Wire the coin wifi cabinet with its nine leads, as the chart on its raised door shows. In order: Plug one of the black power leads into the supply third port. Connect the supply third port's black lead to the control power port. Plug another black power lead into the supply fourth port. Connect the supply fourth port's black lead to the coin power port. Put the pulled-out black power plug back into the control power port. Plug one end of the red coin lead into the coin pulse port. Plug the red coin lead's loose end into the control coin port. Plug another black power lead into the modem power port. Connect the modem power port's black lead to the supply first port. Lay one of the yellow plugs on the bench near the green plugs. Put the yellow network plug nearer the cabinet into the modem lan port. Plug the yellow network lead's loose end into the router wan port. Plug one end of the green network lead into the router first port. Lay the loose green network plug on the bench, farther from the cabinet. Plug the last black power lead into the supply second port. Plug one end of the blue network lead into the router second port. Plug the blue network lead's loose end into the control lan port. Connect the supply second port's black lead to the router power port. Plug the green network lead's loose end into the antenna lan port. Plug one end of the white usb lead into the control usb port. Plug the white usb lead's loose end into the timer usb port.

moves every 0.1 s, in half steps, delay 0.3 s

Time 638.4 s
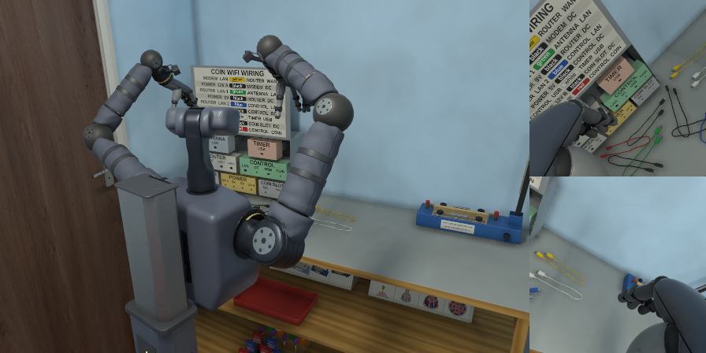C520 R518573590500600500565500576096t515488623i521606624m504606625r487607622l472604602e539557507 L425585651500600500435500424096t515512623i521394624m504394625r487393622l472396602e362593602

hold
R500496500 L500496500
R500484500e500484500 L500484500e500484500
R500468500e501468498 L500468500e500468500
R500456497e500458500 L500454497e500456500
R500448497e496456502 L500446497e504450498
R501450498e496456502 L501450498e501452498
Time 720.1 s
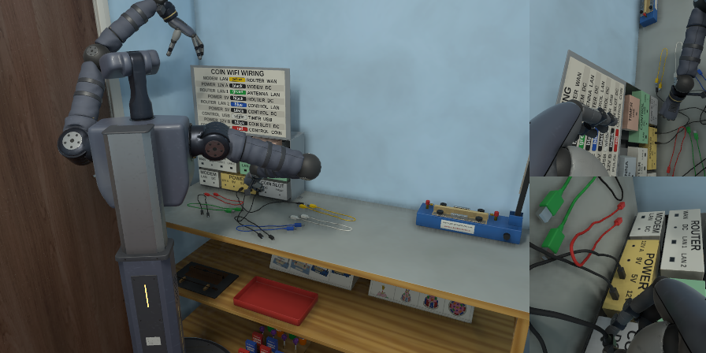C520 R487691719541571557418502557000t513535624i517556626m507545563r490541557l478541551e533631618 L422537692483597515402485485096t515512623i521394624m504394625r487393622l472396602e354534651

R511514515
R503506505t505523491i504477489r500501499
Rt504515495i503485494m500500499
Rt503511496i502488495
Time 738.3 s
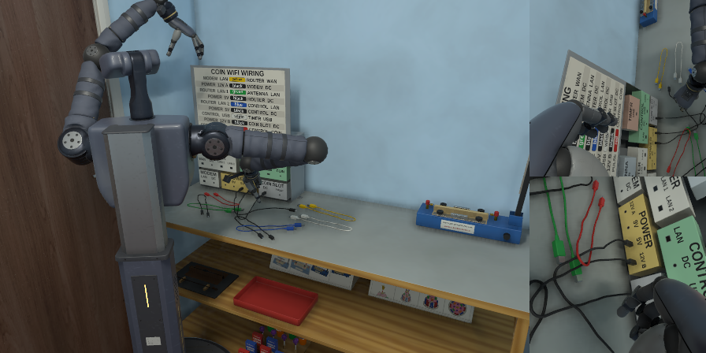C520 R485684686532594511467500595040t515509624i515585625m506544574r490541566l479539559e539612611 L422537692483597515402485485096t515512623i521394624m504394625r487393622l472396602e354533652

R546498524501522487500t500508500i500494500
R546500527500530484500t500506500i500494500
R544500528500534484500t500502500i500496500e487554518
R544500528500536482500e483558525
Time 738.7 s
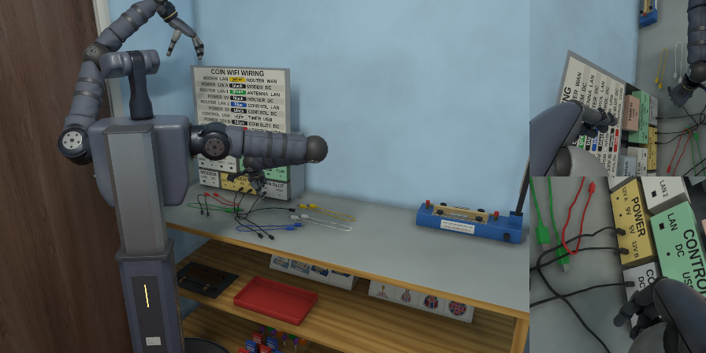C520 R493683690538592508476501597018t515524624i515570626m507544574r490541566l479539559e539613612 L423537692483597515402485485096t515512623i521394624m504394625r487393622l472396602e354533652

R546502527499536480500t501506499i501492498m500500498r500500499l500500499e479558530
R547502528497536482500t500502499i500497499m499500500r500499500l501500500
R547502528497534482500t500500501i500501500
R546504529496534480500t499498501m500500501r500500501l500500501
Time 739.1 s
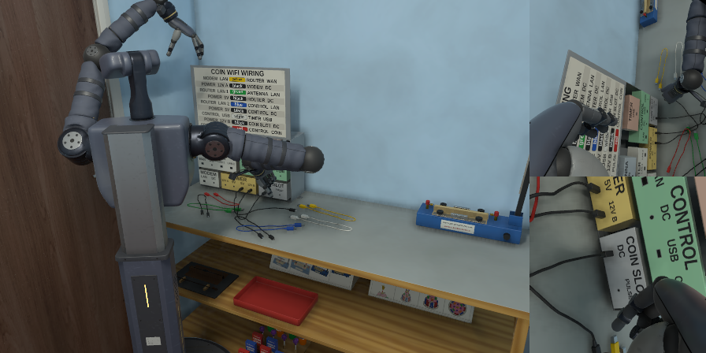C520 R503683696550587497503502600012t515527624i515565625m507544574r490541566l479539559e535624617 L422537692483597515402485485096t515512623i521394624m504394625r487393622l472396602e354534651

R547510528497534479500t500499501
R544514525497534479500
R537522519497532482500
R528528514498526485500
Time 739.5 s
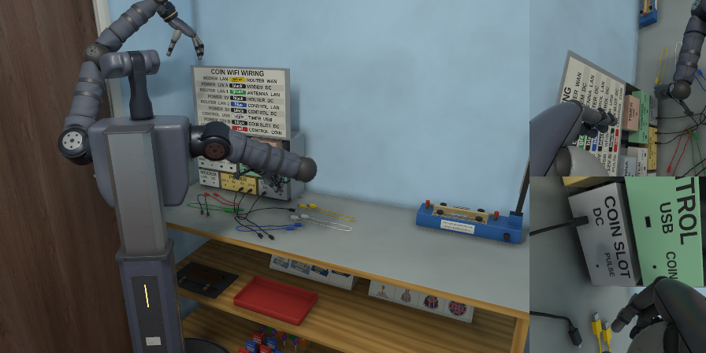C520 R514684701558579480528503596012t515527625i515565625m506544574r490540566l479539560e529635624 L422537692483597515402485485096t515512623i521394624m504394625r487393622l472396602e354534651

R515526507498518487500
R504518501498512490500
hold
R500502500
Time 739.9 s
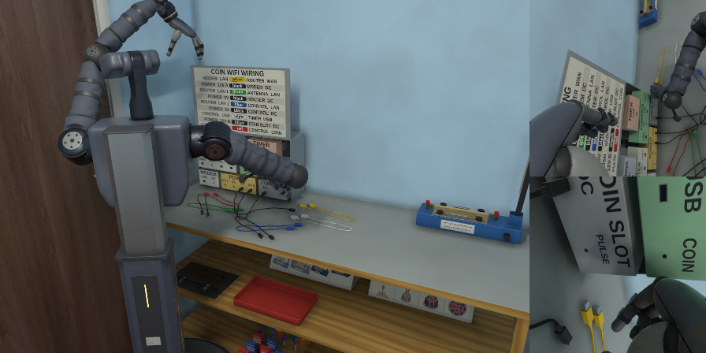C520 R520689704561572467547501588012t515528625i515566625m506544574r490540566l478539560e523642631 L423537692483597515402485485096t515512623i521394624m504394625r487393622l472396602e354534652

hold
hold
R500506500
R501516498
R503534497500498500500
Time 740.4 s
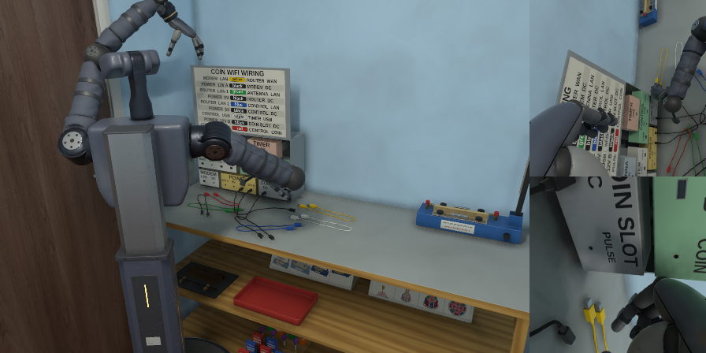C520 R520690704562570465549500587012t515528625i515566625m506544574r490540566l478539560e521644632 L422537692483597515402485485096t515512623i521394624m504394625r487393622l472396602e354534652

R504548495
R504554495502496501500
R504548498
R503536497
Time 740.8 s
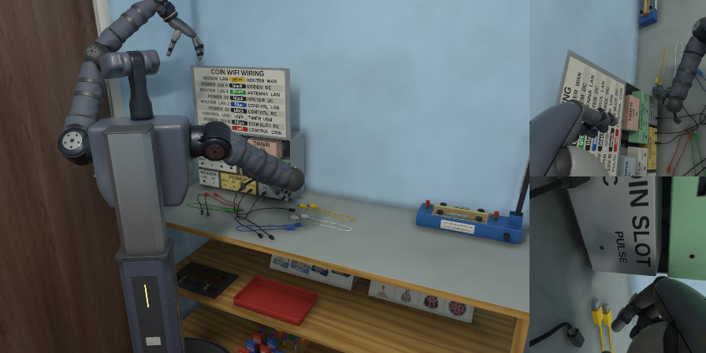C520 R521697703562570465548500588012t515528625i515566625m506544574r490540566l478539560e520646631 L422537692483597515402485485096t515512623i521394624m504394625r487393622l472396602e354534652

R503524497500498500500
R501512498
R500506500
R500504500
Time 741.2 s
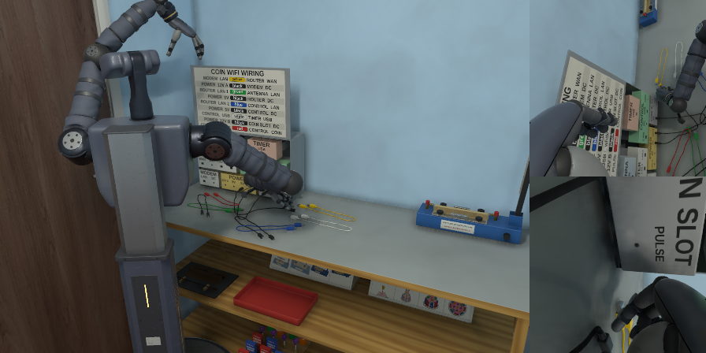C520 R522705703562571467547500588012t515528625i515566625m506544574r490540566l478539560e519648630 L422537692483597515402485485096t515512623i521394624m504394625r487393622l472396602e354534652

hold
hold
R501500498502498504500t500506499i500497500
R501500498503498505500i500496500
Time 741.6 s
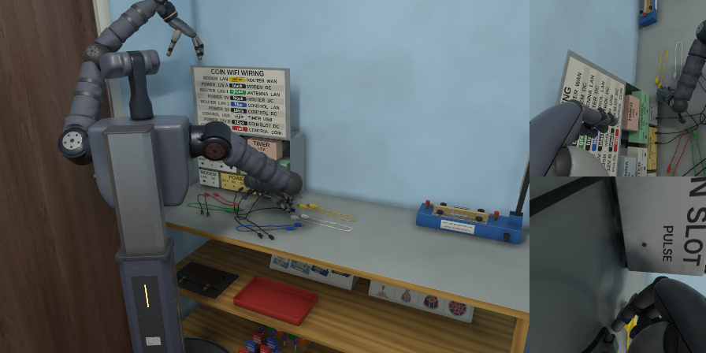C520 R522706703563571467546500589012t515528625i515566625m506544574r490540566l478539560e519648629 L422537692483597515402485485096t515512623i521394624m504394625r487393622l472396602e354534652

R501500498502498504500t500506500
Rt500504500i500495500
Rt500503500i500495500
Rt501504500i501494500
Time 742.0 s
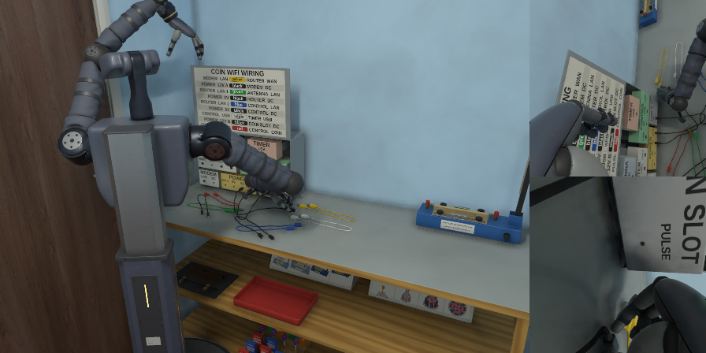C520 R522706703561573469545500589006t515533624i515563625m506544574r490540566l478539560e520648628 L422537692483597515402485485096t515512623i521394624m504394625r487393622l472396602e354534652

Rt500504500i501493500
R498500499t500499500i501495499
R498496499t500504498i501493497m500500499r500500499l500500499
R498490499t501510497i502489496m500500497r500500497l501500497
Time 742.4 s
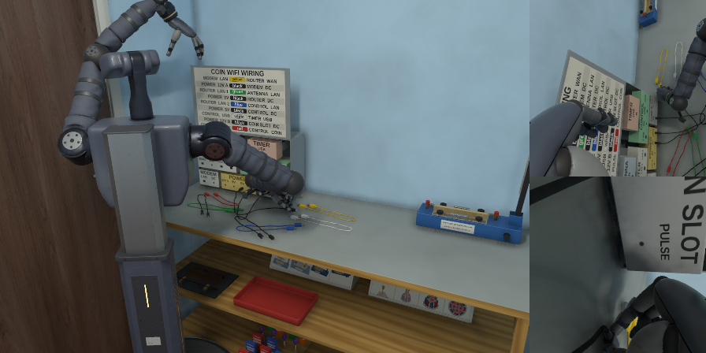C520 R522706703561573469545500589001t515536625i515560627m506544574r490540566l478539560e520647628 L422537692483597515402485485096t515512623i521394624m504394625r487393622l472396602e354534652

R493476496501502498500t501509497i501494498
R482468490500504497500t501507498i501496499m500500497r500500497l501500497e505490507
R466480481498504496500i501495498m500500497r500500497l500500498
R456502475497506497500m500500497r500500497l500500498
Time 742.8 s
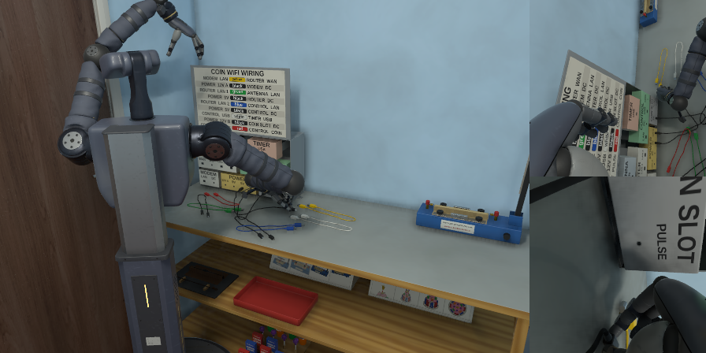C520 R521703702561573469546500589000t515536624i516558626m506544572r490540564l479539557e521647628 L423537692483597515402485485096t515512623i521394624m504394625r487393622l472396602e354534652

R465520480i501493498m500500497r500500497l500501498
R484526491498502499500i501494498m500500497r500501498
R496522499l500501499
R499514502r500501499
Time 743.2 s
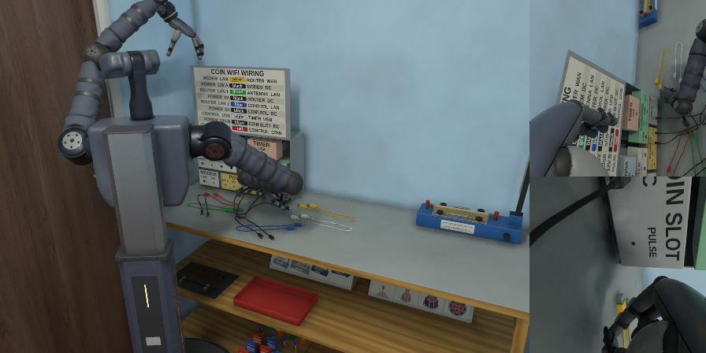C520 R514703698561572466548500588001t515536624i516559626m506544568r490540561l479540555e519649629 L422537692483597515402485485096t515512623i521394624m504394625r487393622l472396602e354534651

Rr500501499
hold
hold
Ri500494499
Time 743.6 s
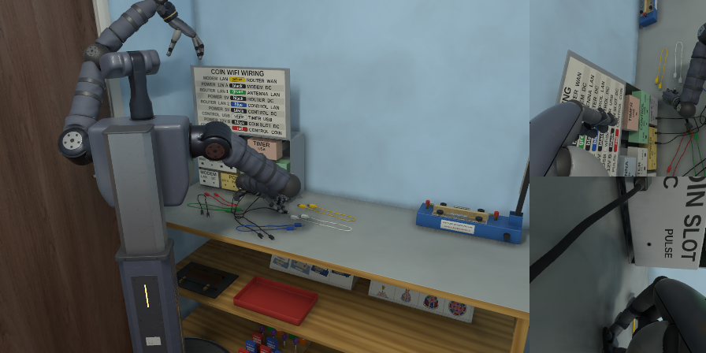C520 R513706698562571466549500587001t515536624i516559625m507544567r490541559l478541554e517650629 L422537692483597515402485485096t515512623i521394624m504394625r487393622l472396602e354534652

Rt501504499i500496499
Rt500501500i500499500
Rt500499500i501501500
Rt500498500i500502500
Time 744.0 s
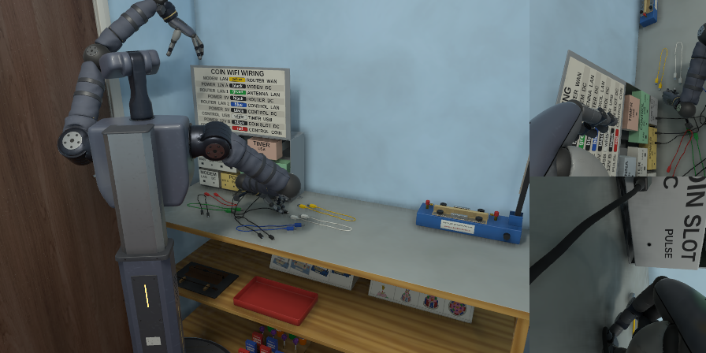C520 R513706698562571466549500587001t515536624i516559626m507544566r490541559l478541554e517650629 L422537692483597515402485485096t515512623i521394624m504394625r487393622l472396602e354534652

Rt500497500i500504500
Rt500496500i500505500
Rt500494500i499507500m500499503r500500502l500499502
Ri499507500m500498504r500500503l500499504
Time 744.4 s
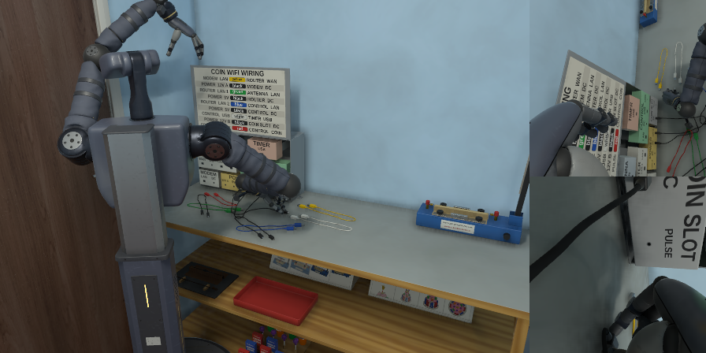C520 R513706698562571466549500587004t515533624i516561626m507544566r490541559l478541554e517650629 L422537692483597515402485485096t515512623i521394624m504394625r487393622l472396602e354534652

Ri499506500m500499504r500500504
Ri499501500m500499503l501499503
Ri500499500m500500502r500500502l500500502
R498492499i500498500m500500502r500500502
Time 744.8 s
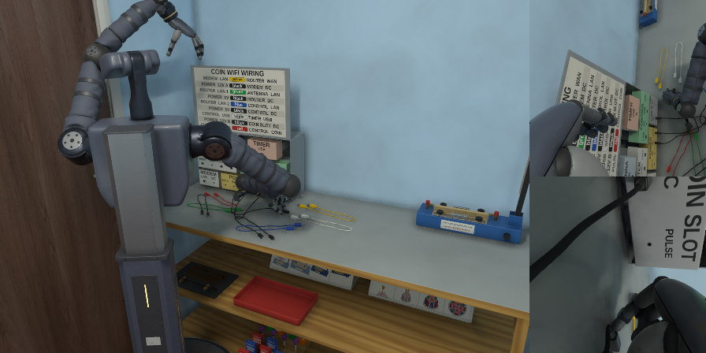C520 R513706698561571466549500587012t515528624i515568625m507542570r490541562l478540557e517650629 L422537692483597515402485485096t515512623i521394624m504394625r487393622l472396602e354534652

R498482499i500498500l500500501
R499460502m500501502r500499501
R497440503r500499501
R495430503
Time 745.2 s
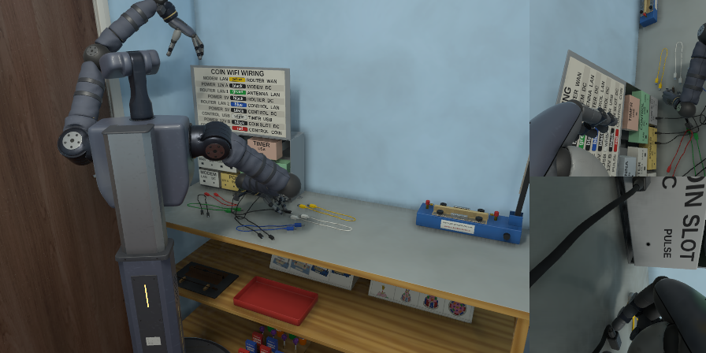C520 R513704698562571466549500587012t515528624i515567626m507542572r490541565l478539559e518650629 L422537692483597515402485485096t515512623i521394624m504394625r487393622l472396602e354534652

R493434502
R495464503r500500501
R497496503
hold
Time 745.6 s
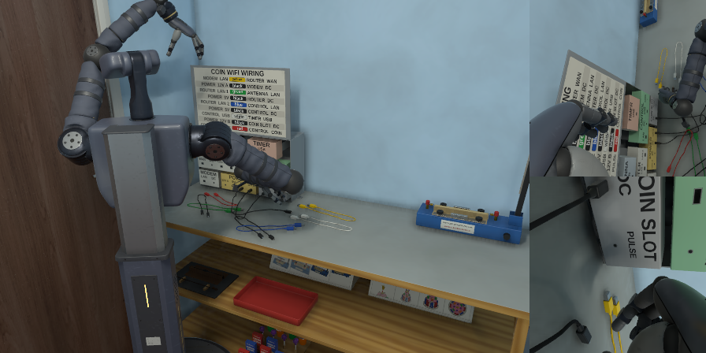C520 R512691698561571466548500587012t515528624i515567626m507543574r490540565l478539559e520646630 L422537692483597515402485485096t515512623i521394624m504394625r487393622l472396602e354534652

hold
hold
R498500499
hold
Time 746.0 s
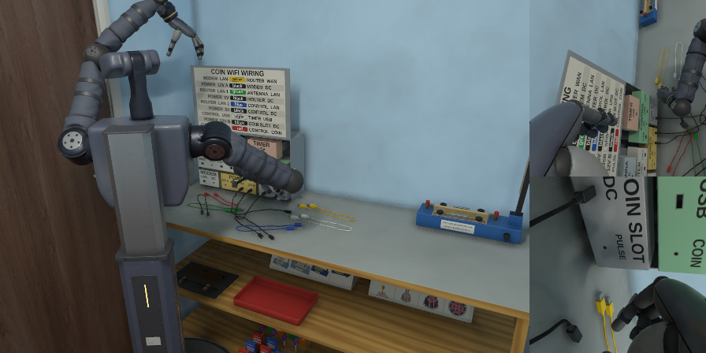C520 R512691699561571466549500587012t515528624i515567626m507543574r490540566l478539559e520646631 L423537692483597515402485485096t515512623i521394624m504394625r487393622l472396602e354534652

hold
R503506500
R507516501
R514532499
R520548499501498498500
R520552499
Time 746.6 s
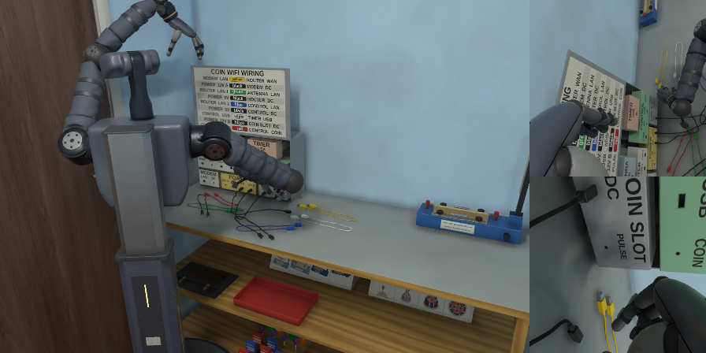C520 R513693699561571466549500587012t515528624i515567626m507543574r490540566l478539559e520647631 L422537692483597515402485485096t515512623i521394624m504394625r487393622l472396602e354534652

R515546498e498504496
R510534498
R507524498500498500500
R501514498
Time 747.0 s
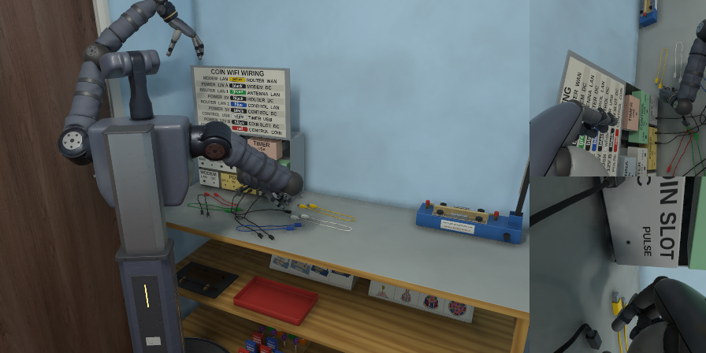C520 R516702698562571466548500588012t515528624i515567626m507543574r490540566l478539559e519648629 L423537692483597515402485485096t515512623i521394624m504394625r487393622l472396602e354534652

R500506500
R500502500
hold
hold
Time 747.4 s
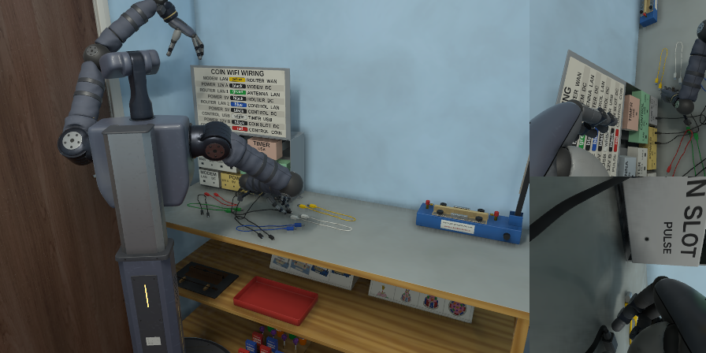C520 R517706698562571467547500588012t515528624i515567626m507543574r490540566l478539559e519649628 L422537692483597515402485485096t515512623i521394624m504394625r487393622l472396602e354534652

hold
R500500500t500505500i500494500
hold
R497500500i501494500
Rt500504500i501494500
Rt500504500i501494500
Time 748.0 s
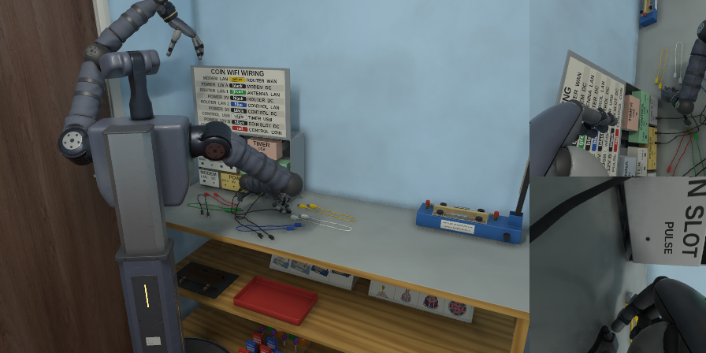C520 R517706698562571467547500588007t515531624i515562626m507543574r490540566l478539559e519649628 L422537692483597515402485485096t515512623i521394624m504394625r487393622l472396602e354534652

Rt500504500i501493500
R501502498t500501500i500496499
R501500498t501511496i502487495m500500499r500500498l501500499
R501496498t502522491i504478489m500500497r500500497l501500497
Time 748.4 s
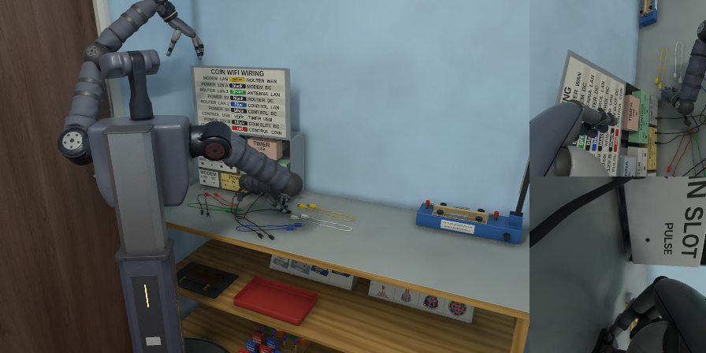C520 R517706698563571467547499588002t515534625i516558627m507543574r490540566l478539559e519649628 L422537692483597515402485485096t515512623i521394624m504394625r487393622l472396602e354534652

R500486500500498500500t503525490i505476489
R499470502t502516494i502484493m500500497r500500497l501500497
R496454502500494500500t503512496i500488495m500500497r500500497
R490446502500482500500m500500497l500500498
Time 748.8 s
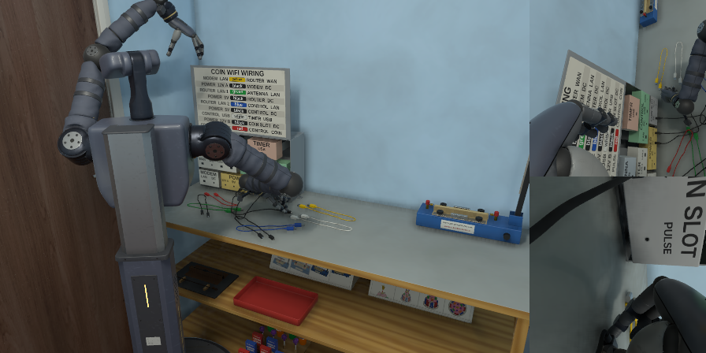C520 R517705698563571467547500588000t514535624i518556626m507543571r490540564l479539557e520648628 L423537692483597515402485485096t515512623i521394624m504394625r487393622l472396602e354534652

R483446504500468500500m500500497r500500497l500500498
R475452507500462500500m500500497l500500498
R468456512500460500500
R463460515500460500500m500500497r499501497l500501498
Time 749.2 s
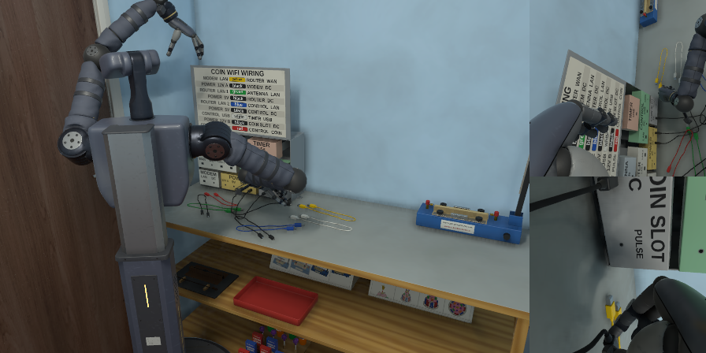C520 R515694699566571476535499594000t514535624i516556625m507543568r491540561l479539554e524643626 L422537692483597515402485485096t515512623i521394624m504394625r487393622l472396602e354534652

R460464518500460500500
R459468520500462500500
R458472521500462500500m500501498r500501499l500501499
R456474520500460500500
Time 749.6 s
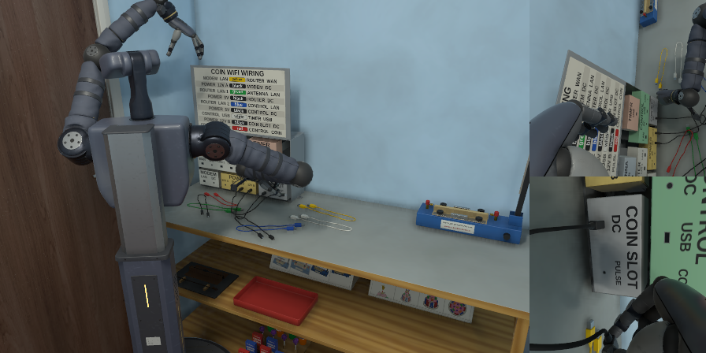C520 R507685704571570499502499600000t515535624i516556625m507544564r490541557l479540552e528637624 L422537692483597515402485485096t515512623i521394624m504394625r487393622l472396602e354534652

R456474520500460500500
R455476522500460500500t503514495i502486495r500502499l500501500
R455476522499460502500t503517494i503484493
R458476521500462500500t503514495i502486495
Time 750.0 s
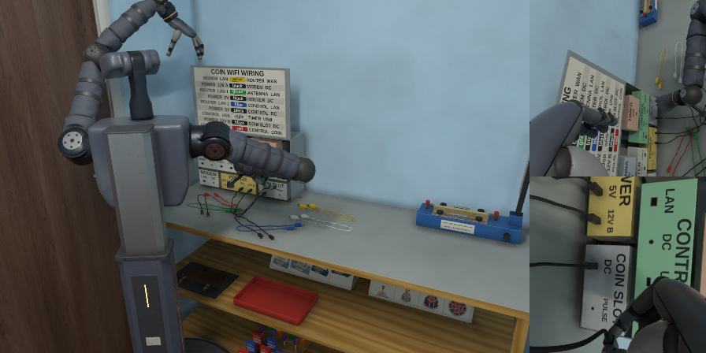C520 R498680708569570517477500597001t515535624i516557625m507545563r490542557l478541551e530633624 L423537692483597515402485485096t515512623i521394624m504394625r487393622l472396602e354534652

R458476524502462501500t503516494i503483493e509476505
R458478524500460500500t503514495i503485494
R461478527500460500500t502513496i502486495
R462482531499460502500t502516495i503483494
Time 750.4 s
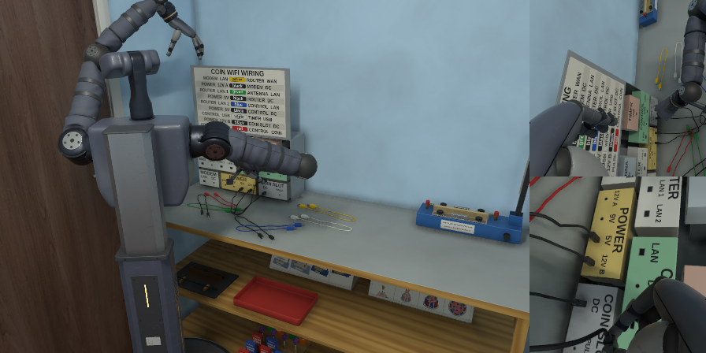C520 R488675714562570536450500587000t515535624i516557625m507545563r490543556l478542551e532629625 L422537692483597515402485485096t515512623i521394624m504394625r487393622l472396602e354534652

R466486536499460502500t502519493i503481492
R477496541500460500500t503522491i504478490
R490508545502462501500t504524490i505476488
R506514542502472501500t504527488i505474487
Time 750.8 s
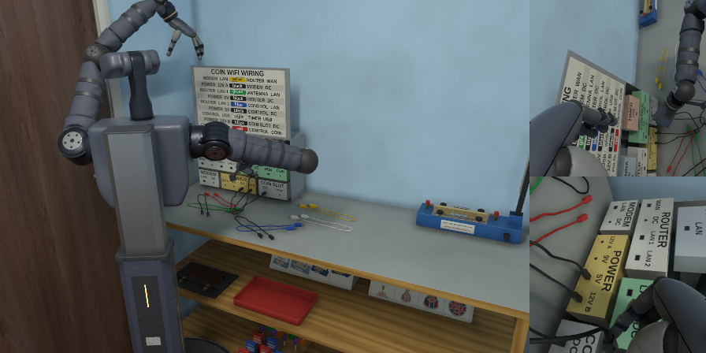C520 R480671721549570552427501568000t515535624i516556626m507545563r490543556l478542551e533626627 L422537692483597515402485485096t515512623i521394624m504394625r487393622l472396602e354534651

R514518533500480500500
R511514520t503523490i504477489
R506508511t502515495i502484494l500500499
Rt501511496i501488495m500501500
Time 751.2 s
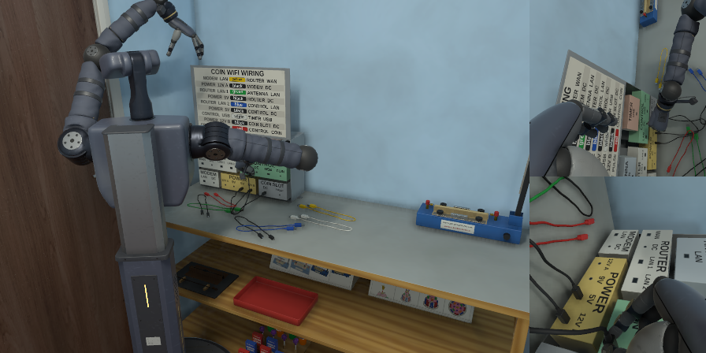C520 R480674731536570561413501550000t515536624i517556625m507545563r490543556l478542551e532624629 L423537692483597515402485485096t515512623i521394624m504394625r487393622l472396602e354534651

Rt502512496
hold
hold
R506502508500502503500
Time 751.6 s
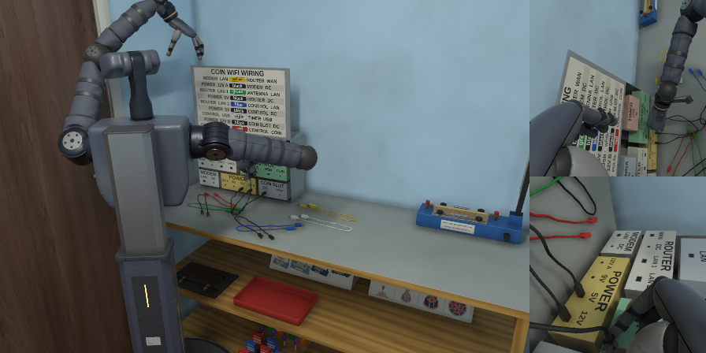C520 R480675732536570562413501549001t515535624i516557625m507545563r490543556l478542550e532624630 L422537692483597515402485485096t515512623i521394624m504394625r487393622l472396602e354534651

R510502516
R507500514500502503500
R502500507
R499500504t501513496i502486495l501500501
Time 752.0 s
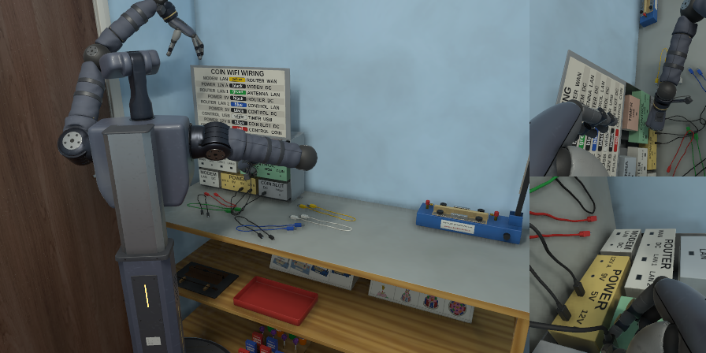C520 R481675733535571561414500550001t516535624i516557625m507545563r490543556l478542550e532624630 L422537692483597515402485485096t515512623i521394624m504394625r487393622l472396602e354534651

R498500506t501516495i503483494
R503502503t502519493i504481492
R508504499t501522492i504478491
R511502499t501524490i502475488
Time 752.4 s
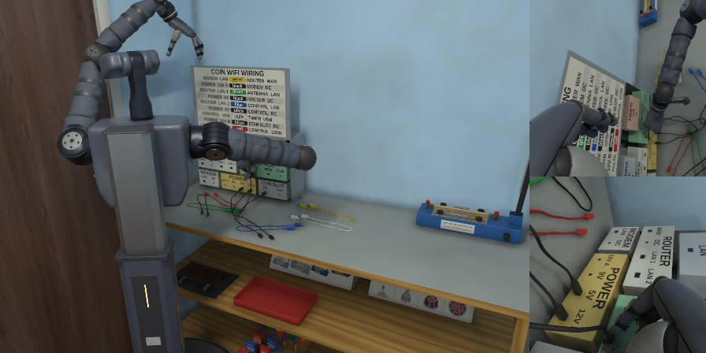C520 R481675734535571561414499551001t516535624i516557625m507545563r490543556l478542551e531625631 L422537692483597515402485485096t515512623i521394624m504394625r487393622l472396602e354534651

R510498498t502526489i500473486
R506496502i503472486
R501496508t506526489
R501500511i505474487
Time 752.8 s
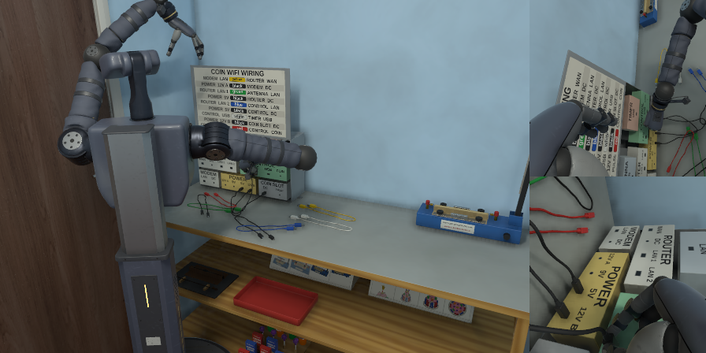C520 R482675734535571561414499551000t514536624i517557626m507545563r490543556l478542551e532624630 L422537692483597515402485485096t515512623i521394624m504394625r487393622l472396602e354534651

hold
R505502507
hold
hold
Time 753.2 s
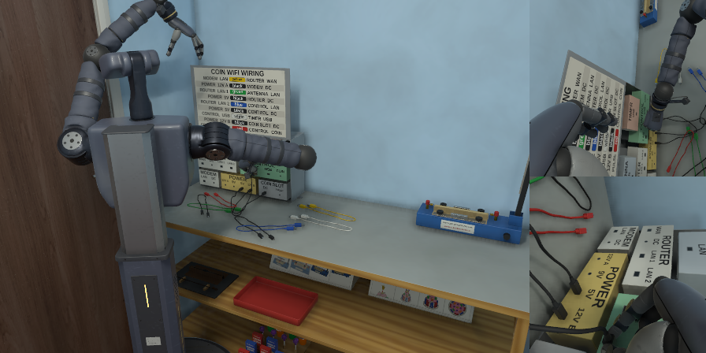C520 R481675735535571561414499551000t516535624i517556625m507545563r490543556l478542551e532624631 L422537692483597515402485485096t515512623i521394624m504394625r487393622l472396602e354534651

hold
R512502508500498497500t503531485i506470484
R518502510501496498500t503533484i506469483
R522500514
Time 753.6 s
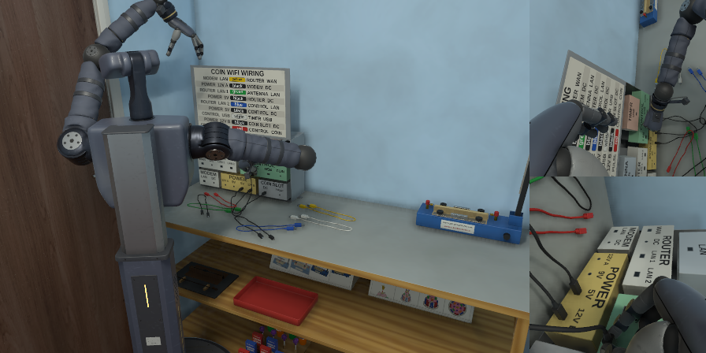C520 R481675735535571561414499550000t517535624i516556625m507545563r490543556l478542551e531625631 L422537692483597515402486485096t515512623i521394624m504394625r487393622l472396602e354534651

R524500515i507468482
R524502515
Rt502532484
R520502517500502497500
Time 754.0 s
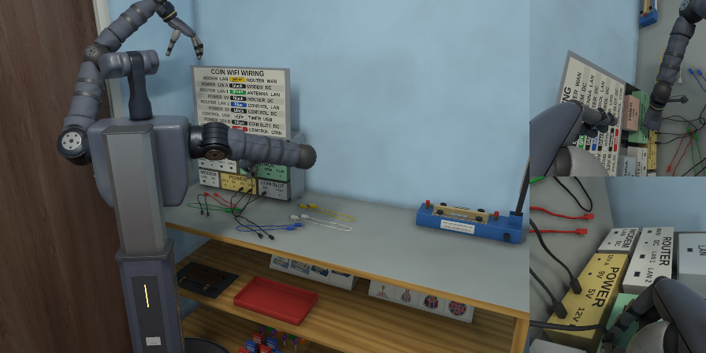C520 R482675735533571562412499548000t517536624i516556625m507545563r490543556l478542551e532623631 L422537691483597515402486485096t515512623i521394624m504394625r487393622l472396602e354534651

R512502513
R512502513
R512504513
R515504513
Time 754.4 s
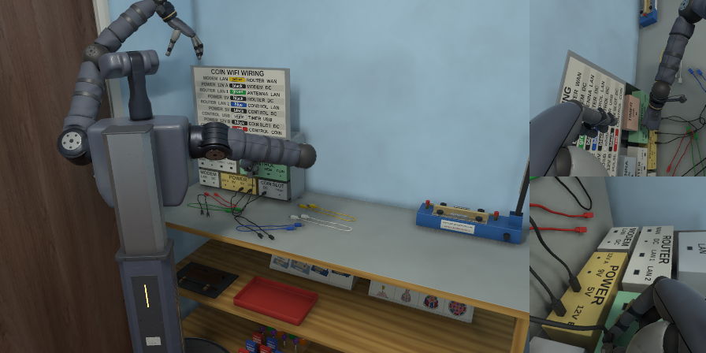C520 R483675736533571562412499548000t517536624i516556625m507545563r490543556l478542551e532623632 L422537691483597515402486485096t515512623i521394624m504394625r487393622l472396602e354534651

R516506512
R519504511
hold
R512502508
R503502503
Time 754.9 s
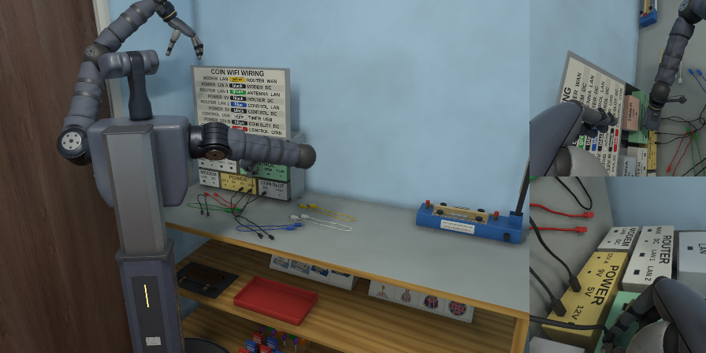C520 R483675736533571562412499548000t517536624i516556625m507545563r490543556l478542551e532623632 L422537691483597515402486485096t515512623i521394624m504394625r487393622l472396602e354534651

R503502503
hold
hold
hold
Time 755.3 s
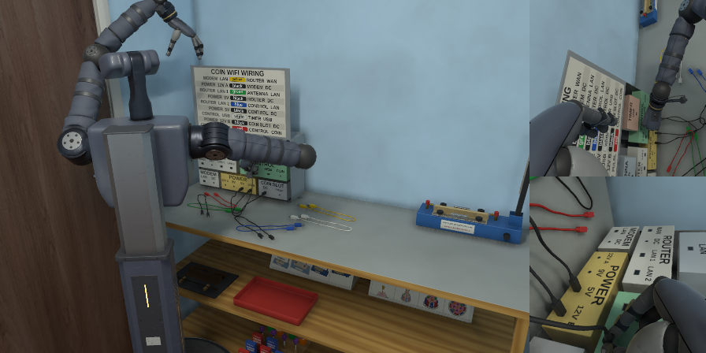C520 R482675736534571562413499548000t516536624i516556625m507545563r490543556l478542551e532624632 L422537692483597515402485485096t515512623i521394624m504394625r487393622l472396602e354534652

Rt503525489i505475487
Rt501509497i502491497
Rt500499500i500501500
Rt500498500i500502500
Rt500497500i499503500
Rt500496500i499503500
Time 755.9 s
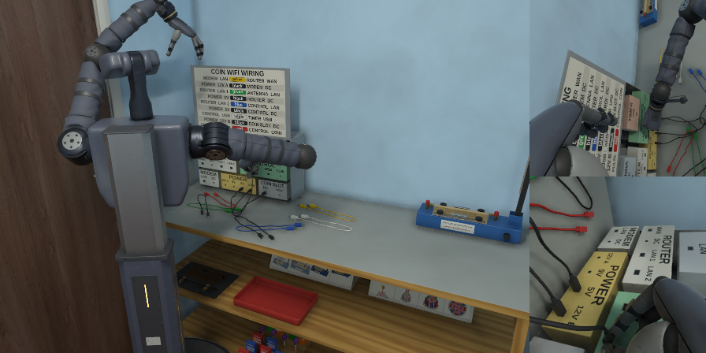C520 R482675736534571562413499549001t517535624i517557626m507546563r490543556l478542551e532624632 L422537692483597515402485485096t515512623i521394624m504394625r487393622l472396602e354534652

Rt499490500i499511499m500498503r500498503l501498502
Rt499492500m500499504r500499503l501497503
Ri500507500m499500506r500498506l500499504
Rm499500506r500499503l500499503
